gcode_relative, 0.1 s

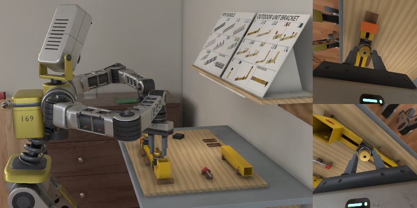R 413 -170 888, 0 0 -100, -75 66 0, 43. L 411 91 888, 0 0 -100, 100 0 0, 43. Base. Camera 132 -1800 1431, 16 96 -21, 99 -17 -1

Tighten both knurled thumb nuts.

T1 G91 G1 X0.0 Y0.0 Z0.0 A0.0 B0.0 C0.3 S43.0
T2 G91 G1 X0.0 Y0.0 Z0.0 A-0.1 B0.2 C0.2 S43.2
